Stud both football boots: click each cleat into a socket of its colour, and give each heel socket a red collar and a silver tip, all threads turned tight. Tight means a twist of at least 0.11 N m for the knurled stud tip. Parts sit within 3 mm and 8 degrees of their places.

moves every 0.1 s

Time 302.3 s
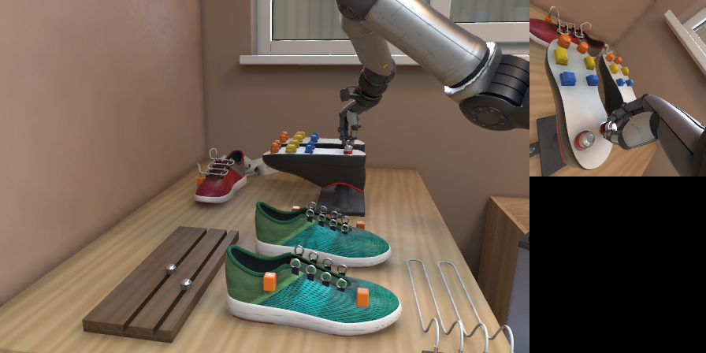C515 R553552521500600499475501597011t512527605i520549606m505551605r492536547e540475438

R500499500501551500500
R499499500501546500500
R499500500501546500500
R500500500500552499500
R501500500500558499500e473577498
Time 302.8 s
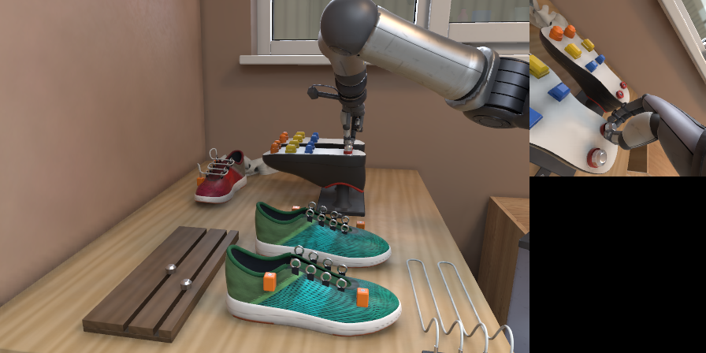C515 R552551521499600500543501590011t511527604i520549606m505552606r492536547e533488428

R502500500500564499500
R502500500500568500500
R502500499500571500500
R502500499500572500500e500524552
R502500499500571500500
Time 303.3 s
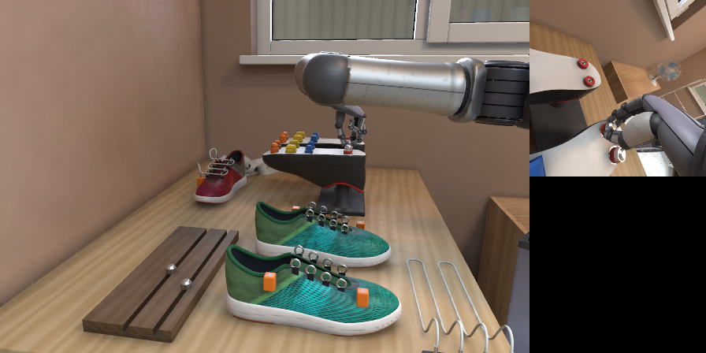C515 R553552521500600501599500517011t512527604i520549606m505551605r492536547e528509438

R502499499499566500500
R501499499499547500500
hold
Rt504512496i499493498m500494497
hold
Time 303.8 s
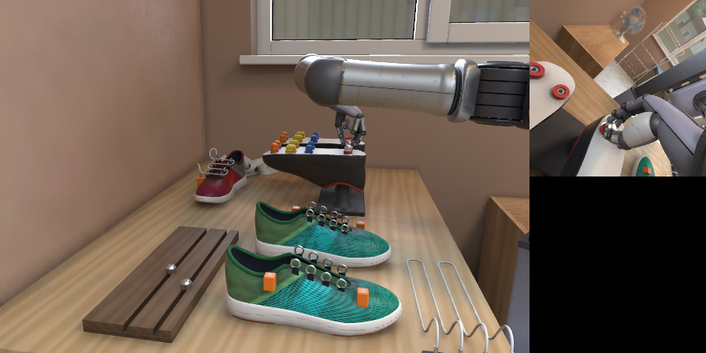C515 R553551521501600500594500467011t512527604i520549606m505551605r492536547e530511452

hold
hold
R501498499
R501496499
hold
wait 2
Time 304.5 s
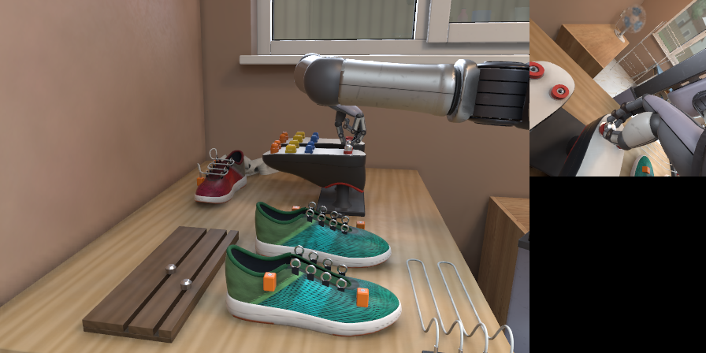C515 R553551521500600500594500467011t513527604i521549606m506551605r492536547e530511453

R501498498t501506499i499496499m500497499
R500499498500498500500t499500500i500500499m500500501
R500499498500495500500t500499500i500502500m500502500
R500500498500490500500t500498500i500503500m500503500
R500500498500472500500t500497499i500504500m500504499
R500500499500453500500t500494500i499509500m500506500r500499502e493499462
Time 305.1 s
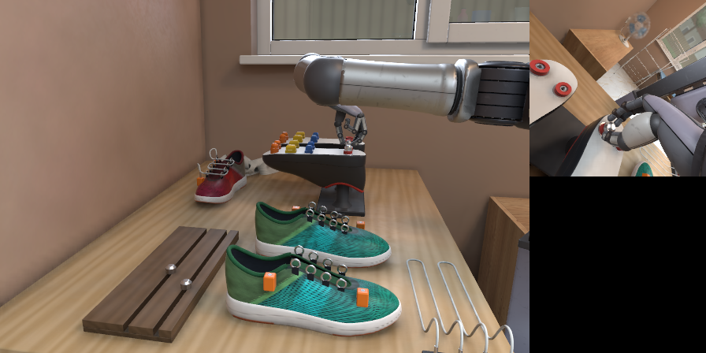C515 R553551521500600500598500478017t513524605i521552606m506554605r492536547e529510450

R500499499500438500500t500496500i499507500m500504500r500498505
R501499498500431500500t500498500i499504499r500498506e497488448
R501498498500430500500r500499505
R501499499501430500500r500499503e506464460
R501498500501434499500r500500502
